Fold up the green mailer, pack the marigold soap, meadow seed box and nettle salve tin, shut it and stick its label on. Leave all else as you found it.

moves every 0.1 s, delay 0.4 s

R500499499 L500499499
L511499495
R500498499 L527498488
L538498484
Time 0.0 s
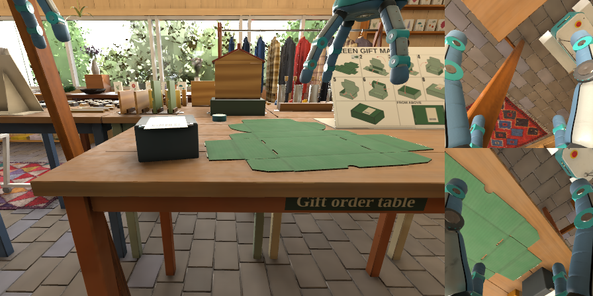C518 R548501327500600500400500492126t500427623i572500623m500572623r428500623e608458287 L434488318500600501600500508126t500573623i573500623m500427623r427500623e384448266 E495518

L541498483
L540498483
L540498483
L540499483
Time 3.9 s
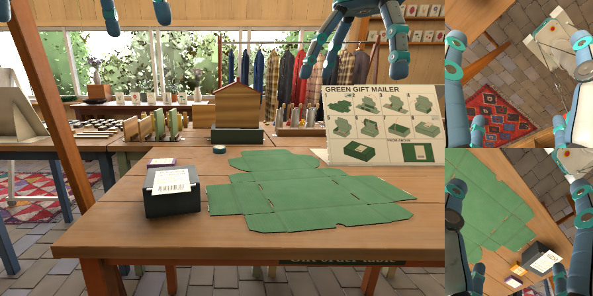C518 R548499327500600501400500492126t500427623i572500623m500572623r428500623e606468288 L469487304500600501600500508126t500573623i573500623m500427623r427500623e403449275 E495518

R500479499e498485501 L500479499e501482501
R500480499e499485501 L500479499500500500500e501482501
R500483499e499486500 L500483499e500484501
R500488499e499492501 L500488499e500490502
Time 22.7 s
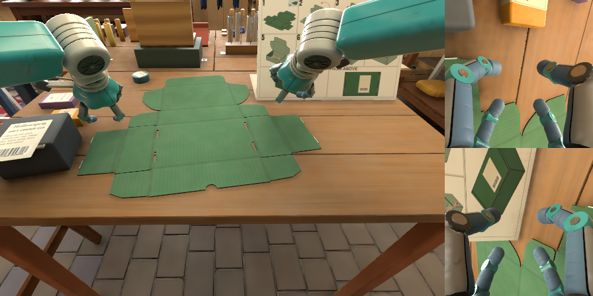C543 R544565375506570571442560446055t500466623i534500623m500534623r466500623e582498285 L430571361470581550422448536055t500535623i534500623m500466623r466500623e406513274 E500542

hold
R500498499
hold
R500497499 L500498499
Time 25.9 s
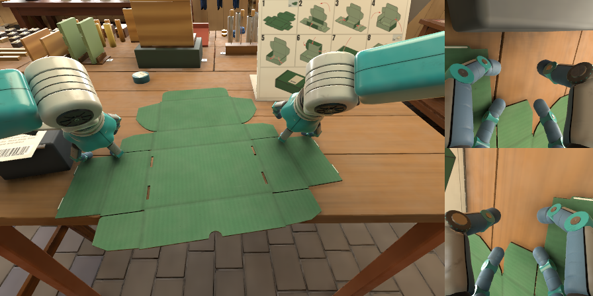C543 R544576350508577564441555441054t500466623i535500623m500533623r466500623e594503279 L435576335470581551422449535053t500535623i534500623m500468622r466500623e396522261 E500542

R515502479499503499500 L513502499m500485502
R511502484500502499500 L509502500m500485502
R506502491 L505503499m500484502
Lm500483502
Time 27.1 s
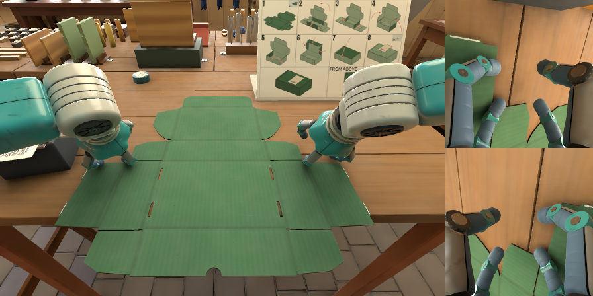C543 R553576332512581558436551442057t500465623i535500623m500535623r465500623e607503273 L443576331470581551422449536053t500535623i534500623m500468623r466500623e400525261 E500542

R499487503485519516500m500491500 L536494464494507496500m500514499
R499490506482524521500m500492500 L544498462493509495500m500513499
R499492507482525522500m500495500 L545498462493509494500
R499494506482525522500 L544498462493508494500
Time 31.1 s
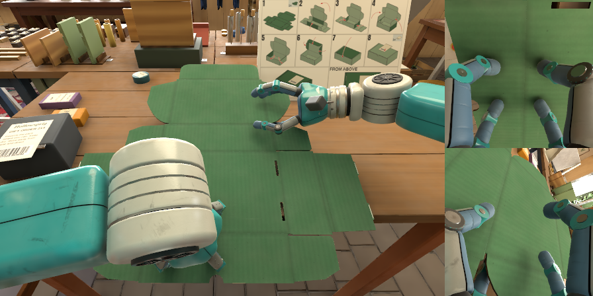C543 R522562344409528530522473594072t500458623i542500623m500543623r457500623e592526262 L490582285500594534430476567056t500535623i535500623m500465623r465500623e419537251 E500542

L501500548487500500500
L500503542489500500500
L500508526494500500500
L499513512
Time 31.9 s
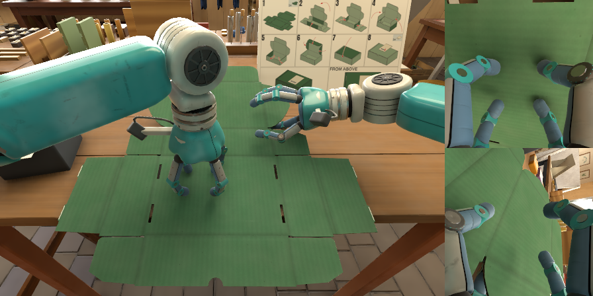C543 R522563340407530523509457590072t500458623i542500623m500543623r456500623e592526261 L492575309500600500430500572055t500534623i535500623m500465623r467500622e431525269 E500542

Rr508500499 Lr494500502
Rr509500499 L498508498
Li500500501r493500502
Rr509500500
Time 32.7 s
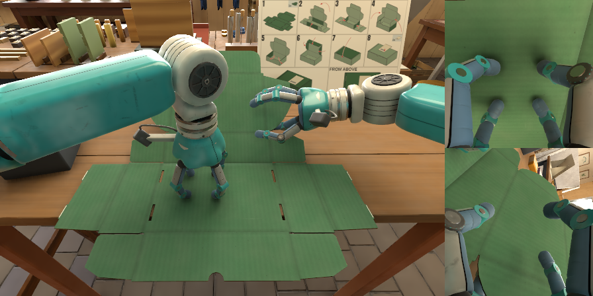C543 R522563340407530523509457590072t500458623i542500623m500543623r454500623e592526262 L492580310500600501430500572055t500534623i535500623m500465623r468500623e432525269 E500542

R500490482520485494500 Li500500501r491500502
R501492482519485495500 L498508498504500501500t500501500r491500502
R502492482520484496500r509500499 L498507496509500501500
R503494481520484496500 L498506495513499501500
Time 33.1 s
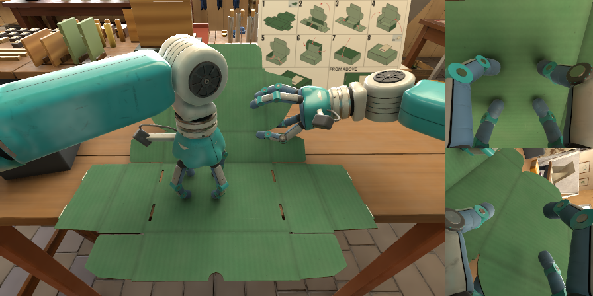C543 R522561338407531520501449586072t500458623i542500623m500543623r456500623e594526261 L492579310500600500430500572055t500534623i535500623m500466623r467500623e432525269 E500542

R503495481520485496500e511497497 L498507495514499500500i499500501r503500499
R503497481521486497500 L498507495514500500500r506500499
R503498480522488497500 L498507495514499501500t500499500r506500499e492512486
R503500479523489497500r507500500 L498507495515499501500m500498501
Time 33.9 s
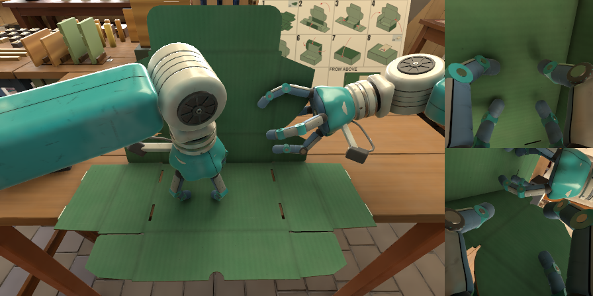C543 R524557321407538501465413534072t500458623i542500623m500543623r459500623e603526256 L492578309501597525430483570055t500535623i535500623m500466623r463500624e426529264 E500542

R502508478513494499500r506500499 L498507497515499500500
R501510478506497499500 L498508499510499501500m500495502
R501512478 L498508500505500501500i503500502m500494502
R501510485500500500500 Li504500502
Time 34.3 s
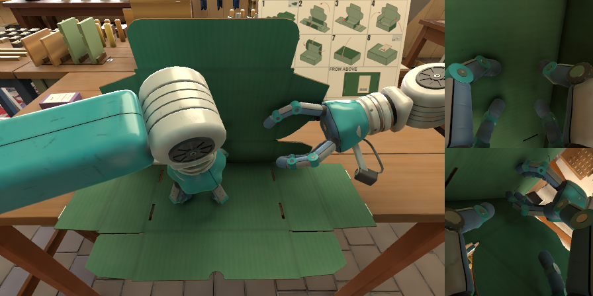C543 R525559312408540501460408496072t500458623i542500623m500543623r458500624e607529248 L492577309501590543430470565054t500534623i534500623m500467623r465500623e423532261 E500542

R500505494r508500499 Li505500502m500493502
R499498510495501500500r512500499 Lt500502500i506500502m500492502
R499489529491502499500r514500499 Li507500502
R498485538483506499500e491486534 Lm500491503
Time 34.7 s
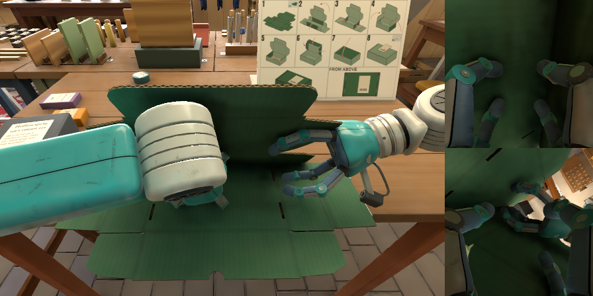C542 R525563303409541501460410482072t500458623i542500623m500543624r456500623e609531241 L492576308501583555430461560053t500534623i532500623m500468623r465500623e422533259 E500542

R496487534474511500500r507500499e491486531 Li508500502
R496491529470513501500 Li509500502m500490503
R495494528470514503500r501500500 Lt500499500
R494497528470515504500r495500501 Li510500502m500489503
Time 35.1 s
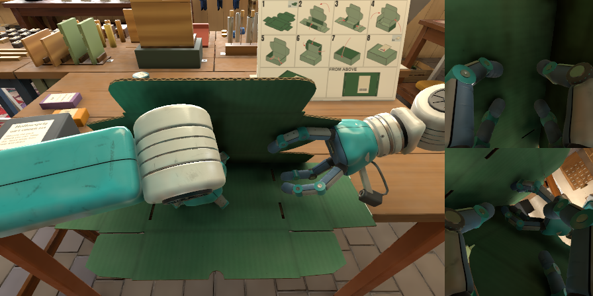C542 R525562307409540501460409487072t500458623i542500623m500543624r459500623e608530244 L492576308501583556430461560053t500535623i531500623m500468623r465500623e421534259 E500542

R495500527471517504500r493500501 Lm500488503
R495503525472518504500r493500501 Li511500502
R496505524474519505500 Lm500487503
R514504518482514504500 L497503503495499500500i512500502
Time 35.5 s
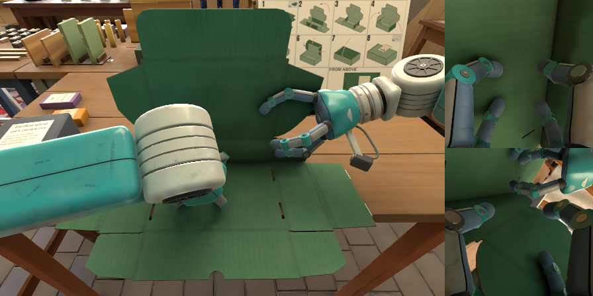C542 R524557321408538501464412531072t500458623i542500623m500543624r465500622e603526256 L492576308501583555430461560054t500535623i532500623m500468623r465500623e421534259 E500542

R540502509 L497495505486499501500i513500502m500486503
R551499501e525493492 L497493508481499500500i512500501m500487502
R546497496 L498494509479500498500i503500500
R536495489507494494500 L496498510478500498500i494500499m500505498
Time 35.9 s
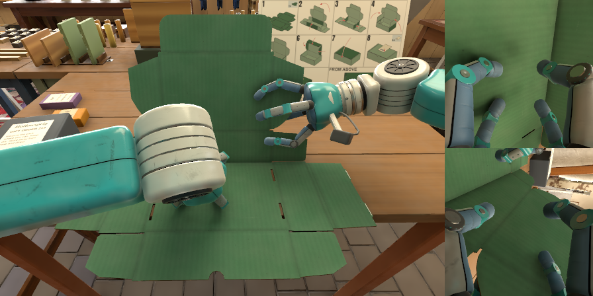C542 R522558332406533511484432571072t500458623i542500623m500543624r458500623e597525260 L492576308501583555430461560053t500534623i532500623m500468623r465500623e421534259 E500542

R530492484517485487500 L496501511477500497500i492500499m500509498
R524490479523480484500 L498505510480500497500m500509498
R518488474524479483500 L498507507485501498500i496500499
R514487471523479482500 L499510504492501499500
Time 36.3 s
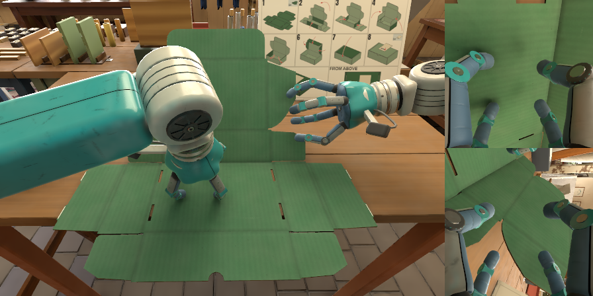C543 R540558333407533514489437576072t500458623i542500623m500543624r457500623e605523257 L491575310501595532430478568066t500534623i543500625m500455625r465500623e424530263 E500542

R512487471523479482500 L499513501
R508489470523478483500 L500511500m500501500
R503492470523478483500e522480490 Lt500501500
R496495472522480481500e517481494
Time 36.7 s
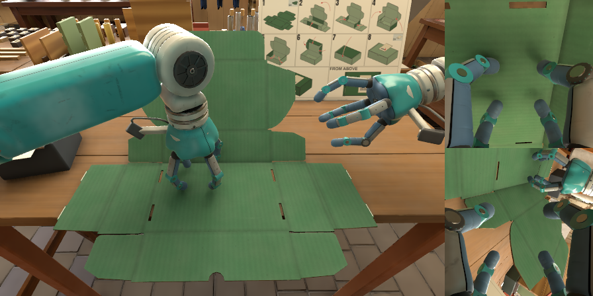C543 R551555324414551503457424548072t500458623i542500623m500543624r457500623e616517253 L490577314505600502430501571057t500534623i536500624m500464623r465500623e429525269 E500542

R488498472522483478500 L499509499t500501501
R478502470521484476500 Li499500502
R471506467520484476500 Lr501500500
R467507466521484475500
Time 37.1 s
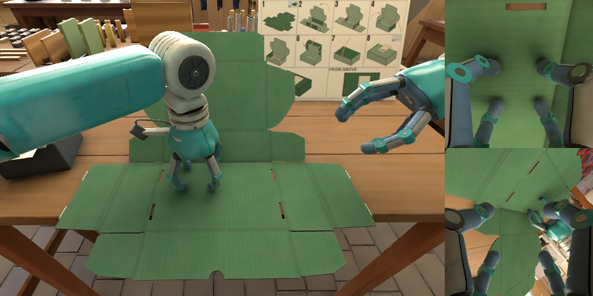C542 R555552311431572499428431503072t500458623i542500623m500543624r457500623e627509249 L490580315504600501430502572055t500534623i535500622m500465623r465500623e431524270 E500542

R465508465521485475500 Li499500502
R465508465521486476500 Lt500502501
R465509466522485476500
R466513468521487478500
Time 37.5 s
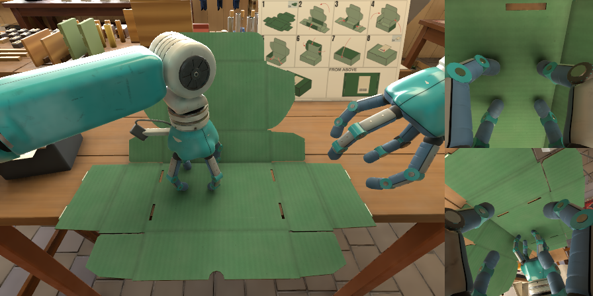C542 R547553298459591511413465466072t500458623i542500623m500543624r457500623e628506251 L490580315503600501430502572055t500534623i535500622m500465623r465500623e431524270 E500542

R467520470519491483500 Li499500503
R468529472516495490500 Lt500502502
R469535475514498496500
R479527484510499499500
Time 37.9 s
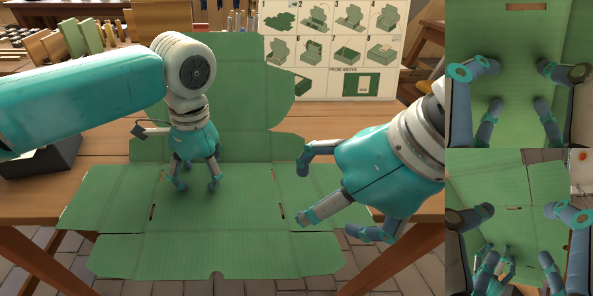C542 R532558283489593535419512442072t500458623i542500623m500543624r457500623e610515262 L490580315503600500430502572055t500534623i535500622m500465623r465500623e431524270 E500542

R491511494
R499502500
L499510499500499498500t500503500
Li499500501
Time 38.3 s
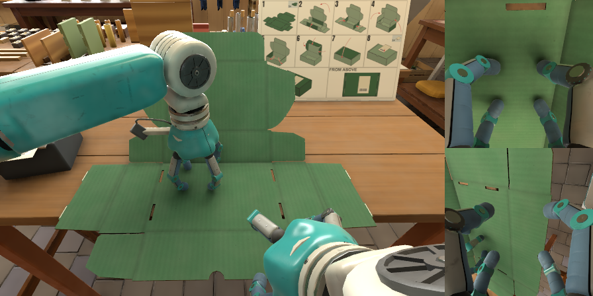C542 R518570271501583556429540442072t500458623i542500623m500543624r457500623e587528262 L490579315503600500430502572055t500534624i535500623m500465623r465500623e431524270 E500542

hold
hold
hold
R500501502
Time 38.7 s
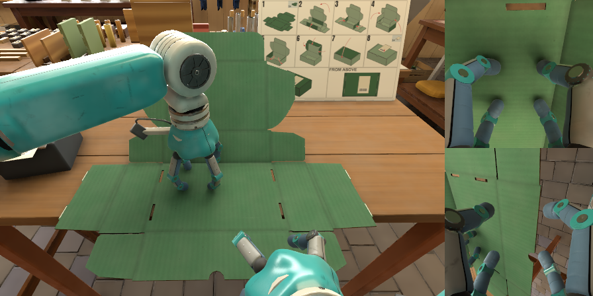C542 R516573270501580560429542444072t500458623i542500623m500543624r457500623e584530261 L490579315503600500430502571055t500534624i535500624m500465623r465500623e431524270 E500542

R500501503
Lt500504501
hold
hold
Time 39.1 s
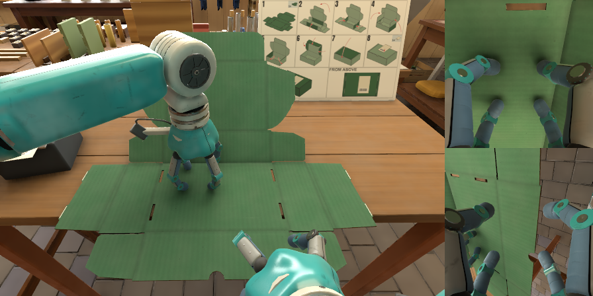C542 R516573270500580559429542443072t500458623i542500623m500543624r457500623e584529261 L490579315503600500430502571055t500534623i535500623m500465623r465500623e431524270 E500542

R500511502t500496500i504500500m500504500r496500500
R499521503
R499522504i504500500
R499517505
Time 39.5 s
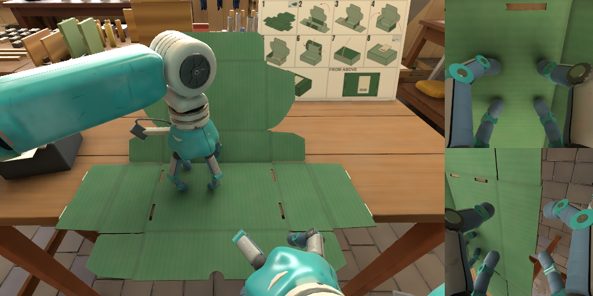C542 R516573270500580559429542443072t500458623i542500623m500543624r457500623e584529261 L490579315503600500430502571055t500534623i535500623m500465623r465500623e431524270 E500542

R500509509t500499500
R501502514
R500497516
R500495514
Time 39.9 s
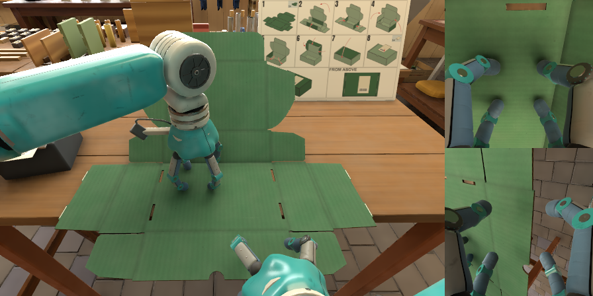C542 R516580271501580560429542443078t500454623i546500623m500546624r454500623e584530260 L490579315503600500430502571055t500534623i535500623m500465623r465500623e431524270 E500542

R500490509 Lt500505501
R500485505
R500483505496500500500
R500483507490500500500i499500500
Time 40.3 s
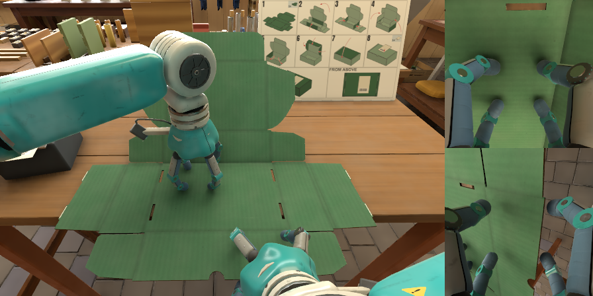C542 R516582276501580559429542443080t500453623i547500623m500547624r454500623e585529261 L490579315503600500430502571055t500534623i535500623m500465623r465500623e431524270 E500542

R500484509485500500500m500499499
R499485511482500501500
R499486514481500502500i498500500m500498499
R499488516480499503500
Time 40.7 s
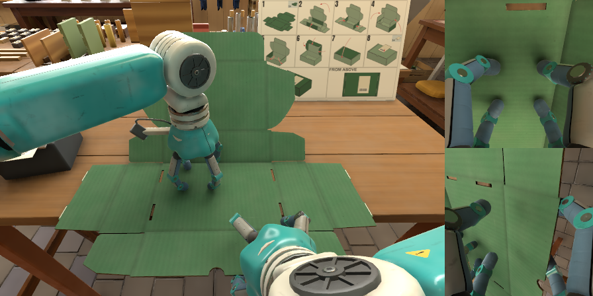C542 R516577279501582557429541442081t500453623i548500623m500548624r454500623e586527263 L490579315503600500430502571056t500534623i535500623m500465623r465500623e431524270 E500542

R499491517480499504500i498500500m500498500 Li500500502
R499493518481500504500i498500500
R499495519482500503500i499500500m500498500
R499496520484499502500m500497500
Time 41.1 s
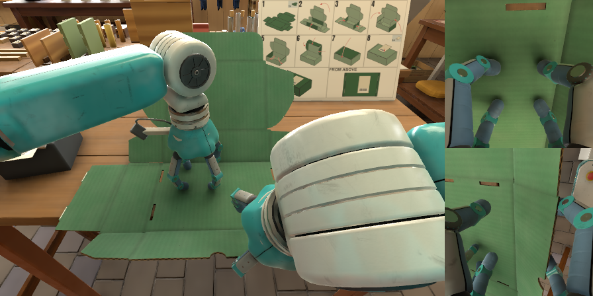C542 R516572283499593536429525434081t500453623i548500623m500548623r454500623e588522267 L490579315504600500430502571056t500535623i534500623m500465623r465500623e431524270 E500542

R499497520490500502500i501500500
R498499519 Li501500502
R499501519m500496500
R499503519i499500500 Li502500502
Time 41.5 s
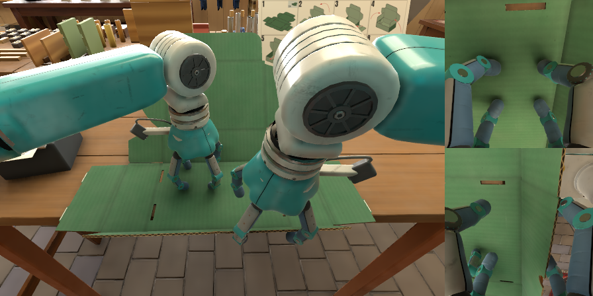C542 R516570289495599509429503429081t500453623i546500623m500548623r454500623e590518271 L490579315504600500430502572056t500535623i534500623m500465623r465500623e431524270 E500542

R499506519 Lt500504500
R500509518m500495500
R500512516503500499500
R500514514505501499500i497500500 Lt500502501i503500502
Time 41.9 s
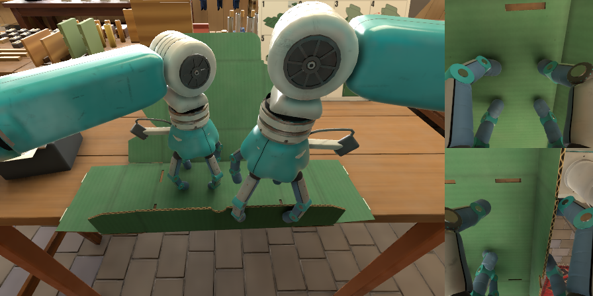C542 R516569296493600500430495429081t500453623i548500623m500548623r454500623e588515274 L490579315504600500430502572056t500535623i534500623m500465623r465500623e431524270 E500542

R501516511505501500500
R502517509505500500500i495500501 Lt500499500i498500500m500504499r504500499
R502517509i494500502m500498501 Lt500494499i492500499m500510498r510500498
R500500502499500500500i492500503 L500500502500500500500
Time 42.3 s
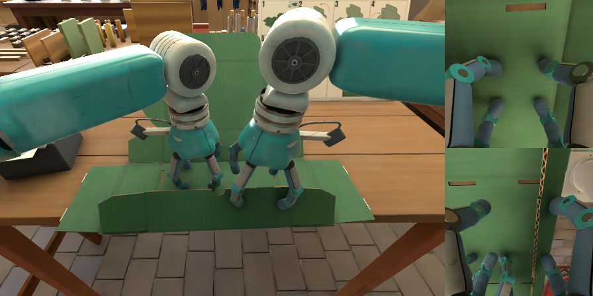C542 R516572303493600501430496429079t500453623i549500623m500546623r454500623e586515275 L490580315504600500430503572057t500536623i533500623m500465623r465500623e431524270 E500542

Ri491500503 Lt500494499i493500499
Lt500495499r502500499
Ri499500500m500498501 L500499498m500501500
hold
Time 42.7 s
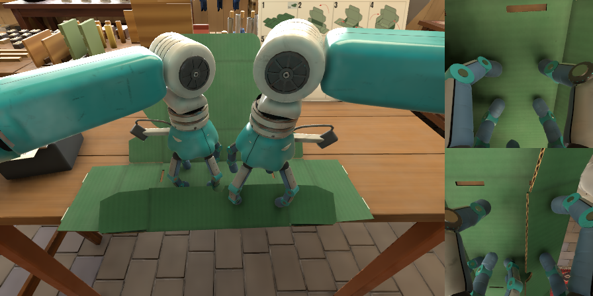C542 R515574305494600504430498429079t500453623i551500621m500545622r454500623e585515276 L490580316504600501430502572053t500536623i532500622m500469622r469500623e431525271 E500542

Ri503500499 Lt500506502i509500502m500491502r491500502
Rm500499500 Lr490500502
Lt500507502i509500502
Lt500505501i507500501
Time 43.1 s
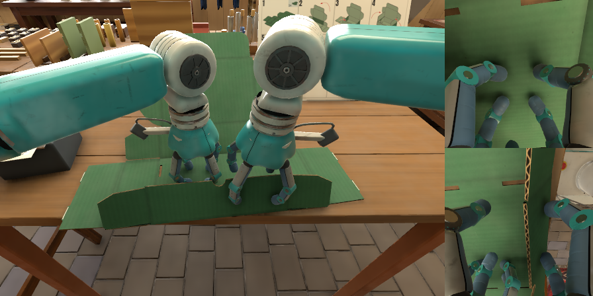C543 R515574305493600503430497429079t500453623i544500624m500546623r454500623e585515275 L490580315504600501430502572040t500529621i526500621m500475621r475500621e431524270 E500542

Li506500501m500498500
Rm500500499 Lt500503500i506500501
R502495498500497500500
R505489496498490500500 Li505500501
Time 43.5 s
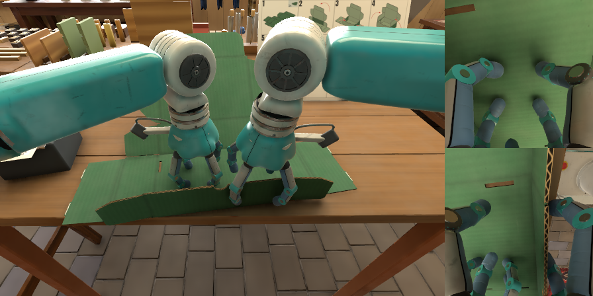C543 R515574305493600503430497429079t500453623i546500623m500546624r454500623e585515274 L490579315504600501430502572052t500533623i532500623m500467623r467500623e431524270 E500542

R506487491504489500500 L498498501500499500500
R505492485515495500500 L497494506500497500500i505500501
R503496484516500500500 L497491512500494499500t500499500i504500501
R501498491509500500500m500501500 L496492518500490498500t500498500i499500500
